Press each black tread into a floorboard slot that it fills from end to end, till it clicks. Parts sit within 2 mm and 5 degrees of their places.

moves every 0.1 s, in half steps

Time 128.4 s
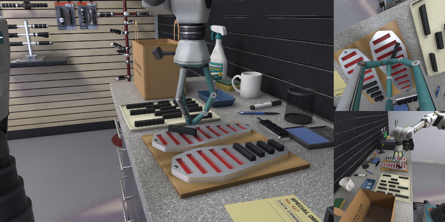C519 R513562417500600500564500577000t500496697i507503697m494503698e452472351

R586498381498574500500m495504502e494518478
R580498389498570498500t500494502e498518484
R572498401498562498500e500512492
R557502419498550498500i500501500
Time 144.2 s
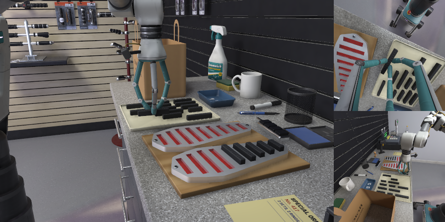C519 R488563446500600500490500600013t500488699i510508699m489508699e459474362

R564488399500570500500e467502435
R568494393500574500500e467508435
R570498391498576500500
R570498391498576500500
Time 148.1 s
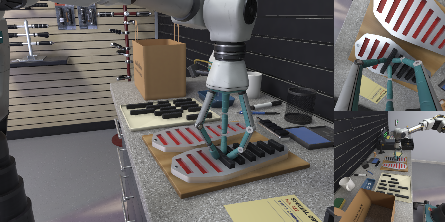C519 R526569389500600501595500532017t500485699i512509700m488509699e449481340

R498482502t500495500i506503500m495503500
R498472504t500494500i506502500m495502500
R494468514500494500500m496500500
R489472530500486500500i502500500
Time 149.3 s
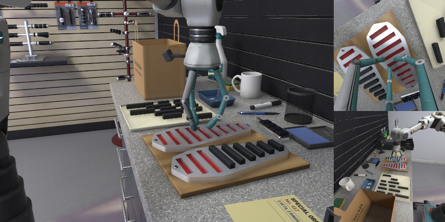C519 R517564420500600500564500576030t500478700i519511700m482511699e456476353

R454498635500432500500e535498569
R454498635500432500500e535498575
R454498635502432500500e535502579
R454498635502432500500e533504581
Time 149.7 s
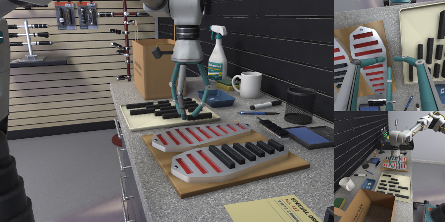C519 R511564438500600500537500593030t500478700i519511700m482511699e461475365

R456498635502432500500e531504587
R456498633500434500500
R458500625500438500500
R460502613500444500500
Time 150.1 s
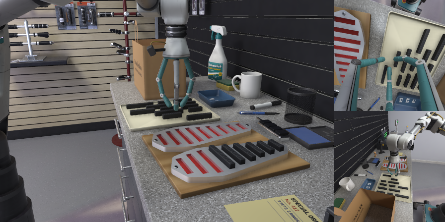C519 R503564462500600500497500600030t500478700i519511700m482511699e466475380

R468508591500454500500
R475514570502466498500
R483520548502478498500e509512536
R487522530502486500500
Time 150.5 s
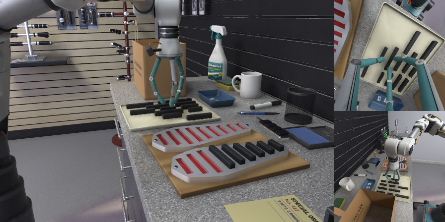C519 R499566474500600500476500597030t500478700i519511700m482511699e468478389

R492518516500492500500
hold
R498504502
hold
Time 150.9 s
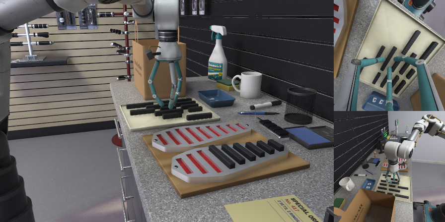C519 R499569476500600500473500596030t500478700i519511700m482511699e469478391

hold
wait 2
R496510502
R496520502
R496526502
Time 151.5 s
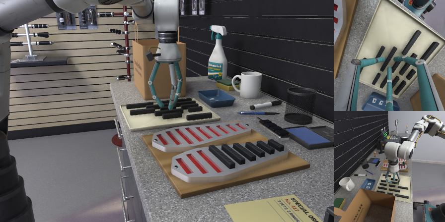C519 R499570476500600500473500596030t500478700i519511700m482511699e469479391

R498522502
R498516502
hold
R498504502
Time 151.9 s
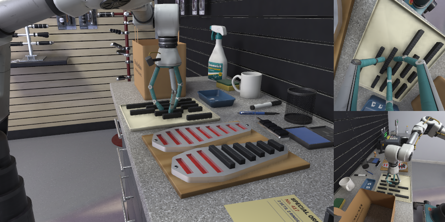C519 R499573476500600500473500596030t500478700i519511700m482511699e470481391

hold
hold
hold
Rt500511500i493496500m507496500
hold
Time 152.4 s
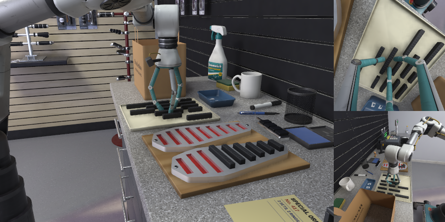C519 R499574476500600500473500596027t500481700i517510700m483510699e470481391

hold
Rt500507499i495497499m504497500
Rt500510498i494495499m506495500
Rt500512497i492493498m507493499
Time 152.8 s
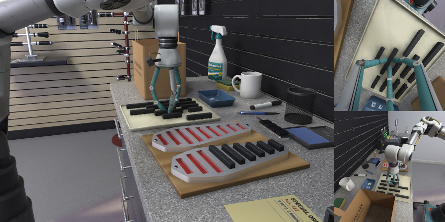C519 R499573476500600500473500596016t500487701i512509700m488508701e470481391

Rt500514496i492492497m508492498
Rt500516494i491490495m508490495
Rt500517493i491489494m508489494
hold
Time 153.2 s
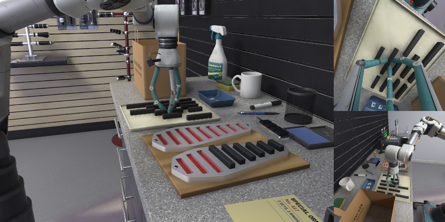C519 R499574476500600500473500596014t500488700i511508699m489508700e470481391

hold
hold
R498480500
R498462498
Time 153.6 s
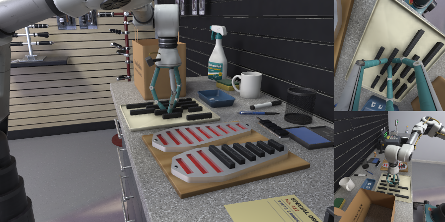C519 R499573476500600500473500596014t500488700i511508699m489508699e470481391

R500444488500506500500
R502440474500514500500e486472472
R509448444500528500500e483472450
R515462418500540500500e479476430
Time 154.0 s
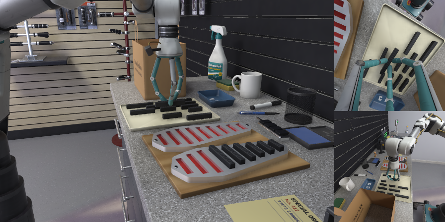C519 R499565472500600500478500598014t500488700i511508699m489508699e468477387

R522478392500554500500e475482414
R524488376500560500500e474492404
R526494368498564500500e468494399
R526496366498566500500e466498401
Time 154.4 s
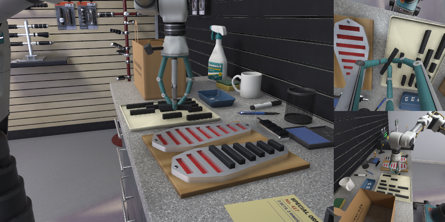C519 R503562454500600501508499600014t500488700i511508699m489508699e463474372

R526498364498566500500e462502401
R528498366498566500500e462506407
R526498366498566500500e460508411
R526498366498566500500e457510415
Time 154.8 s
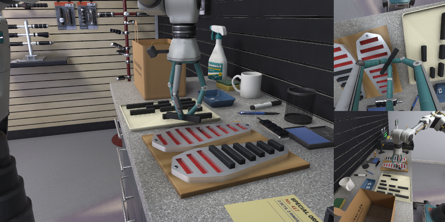C519 R509563431500600500546500589014t500488700i511508699m489508699e457474358

R526496366498568500500e455510419
R526498364498568500500e455514423
R526498364500568500500e455512429
R526498368500566500500
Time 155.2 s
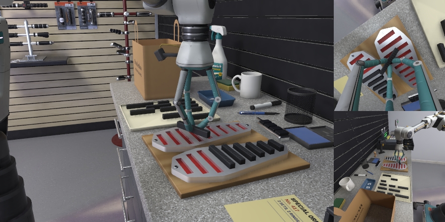C519 R513563409500600500575500566014t500488700i511508699m489508699e450476345

R524498376500560500500
R522498388498554500500
R518502410498544500500
R513506430498534500500
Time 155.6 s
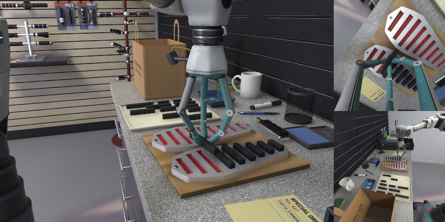C519 R517563392500600500591500542014t500488700i511508699m489508699e445478337

R509514456498524500500
R502518474
R500516488498508498500e498504496
R498512496
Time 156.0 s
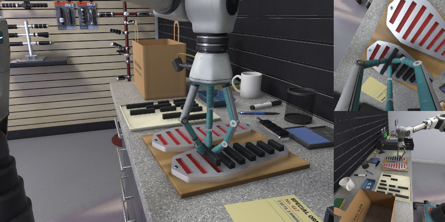C519 R518566387499600500594501535014t500488700i511508699m489508699e443480335

R498504500
R498502502500500500500
hold
hold
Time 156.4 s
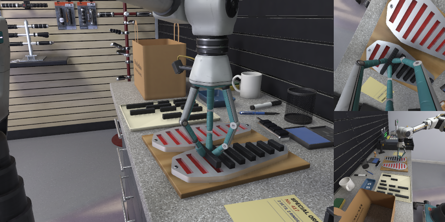C519 R518567387500600500594500534014t500488700i511508699m489508699e443480335

hold
R502500500
R506504498
R506508498
R504510500
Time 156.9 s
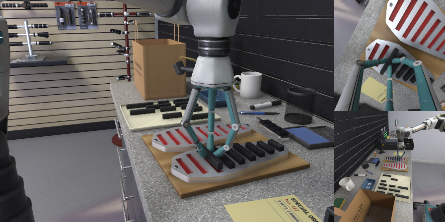C519 R519568387500600500594500534014t500488700i511508699m489508699e444480335

R500510502
R498508502
hold
hold
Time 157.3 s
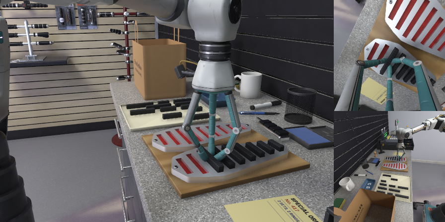C519 R519569387500600500594500534014t500488700i511508699m489508699e444481335

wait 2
R500498504t500501500i500499500m500499500
Rt500501500i500500501m500500501
R500496504t500499500i501500500m499500500
Rt500500499i501500499m499500499
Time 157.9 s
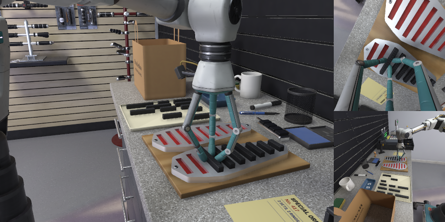C519 R519569387500600500594500534017t500486700i512509700m488509700e445481335

Rt500499499i502501499m498501499
R498492502t500498500i503501500m497501500
R498482502t500493499i506503500m494503500
R498472504500498500500i505501500m496501500
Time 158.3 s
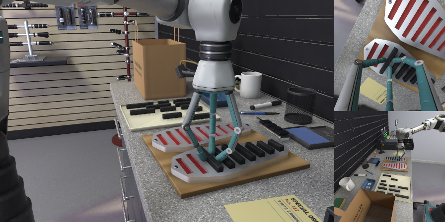C519 R519569387500600500594500534024t500482700i515511699m484510699e444481336

R498470516500492500500t500496500i503500500
R499472534500482500500
R501480566500464500500e525488534
R502486600500446500500e541490553
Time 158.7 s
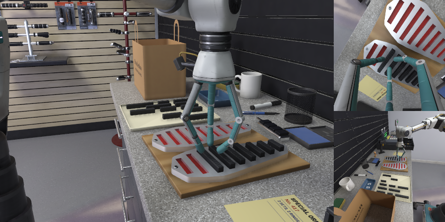C519 R520565391500600500591500542030t500478700i518511699m482511699e446479338

R502492628500430500500e549486569
R503494646500420500500
R503496654500416500500
R503496658502414500500e560502597
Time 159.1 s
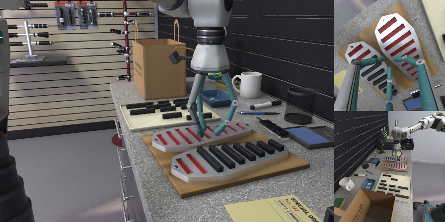C519 R521564411500600499568500573030t500478700i518511699m482511699e454477350

R503498660502412500500e558506603
R503498660502412500500e554510607
R503498660502412498500e552516611
R503500658500414498500e546518615
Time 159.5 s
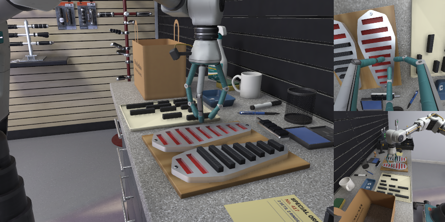C519 R522564436499600500527500596030t500478700i518511699m482511699e463478367

R502498648500420498500e538520609
R500502632500428500500e532524603
R500508608502440500500e525520586
R501516582502454500500e519526564
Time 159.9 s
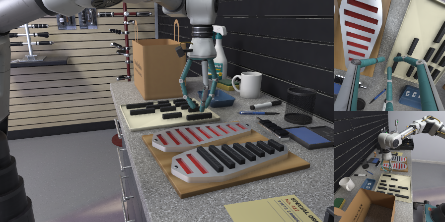C519 R522565457500600500487500599030t500478700i518511699m482511699e469481384

R499520554502470500500e513520544
R497522534500482498500e512522528
R500516518500490498500e506514514
R498510508
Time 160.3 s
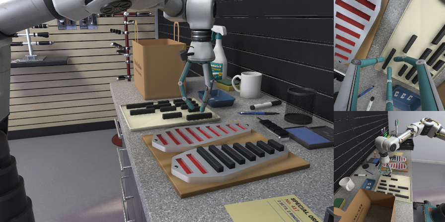C519 R523568464500600500473500596030t500478700i518511699m482511699e470483389

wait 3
R498498502
hold
hold
R496508502
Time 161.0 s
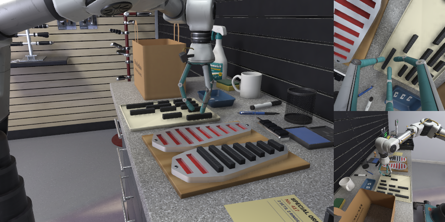C519 R523569464500600500472500596030t500478700i518511699m482511699e470483389

R496518502
R496524502
R498522502
R498516502
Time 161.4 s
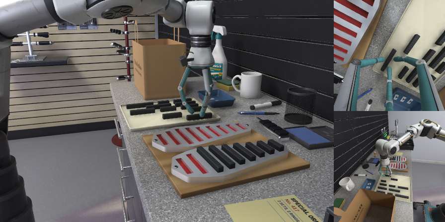C519 R523572464500600500472500596030t500478700i518511699m482511699e471485389

R498510502
hold
hold
hold
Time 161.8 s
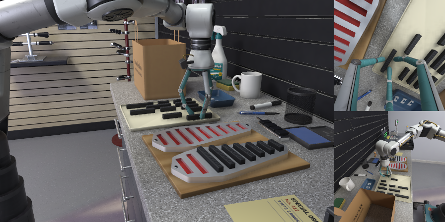C519 R523574465500600500472500596030t500478700i518511699m482511699e471486389

hold
Rt500511500i493496501m507496501
hold
Rm505496500
Rt500507499i496497499m503497499
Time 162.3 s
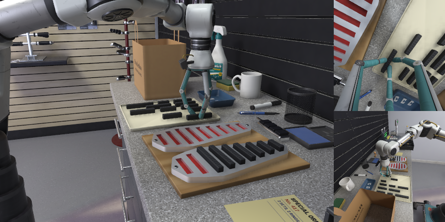C519 R523574464500600500472500596018t500485701i513509700m487508701e471486389

Rt500510498i495495498m505495498
Rt500512496i494494497m506494497
Rt500514495i493492496m507492496
Rt500515494i493490496m508490495
